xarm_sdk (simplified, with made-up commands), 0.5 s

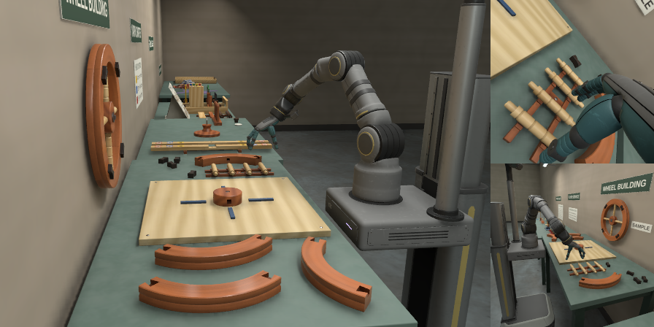R 312 -424 101, 0 0 -100, 100 1 0, 81, tips 13 -10 104, 18 88 105, 3 89 105. Base. Camera 600 1163 463, -13 -96 -26, -99 13 1
arm.set_servo_cartesian([312.2, -424.3, 101.4, 179.8, 0.0, 90.6])
arm.set_gripper_position(850)
arm.move_thumb(12.7, -9.5, 103.6)
arm.move_index(17.8, 87.9, 104.6)
arm.move_middle(3.4, 88.8, 105.2)
base.move(0.0, 0.0, 0.0)

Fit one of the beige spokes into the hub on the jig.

arm.set_servo_cartesian([313.6, -423.1, 48.3, 179.8, -0.1, 90.6])
arm.set_gripper_position(569)
arm.move_thumb(12.8, 4.6, 104.7)
arm.move_index(17.7, 74.0, 105.6)
arm.move_middle(3.4, 75.4, 105.3)
base.move(0.1, 0.1, 0.0)
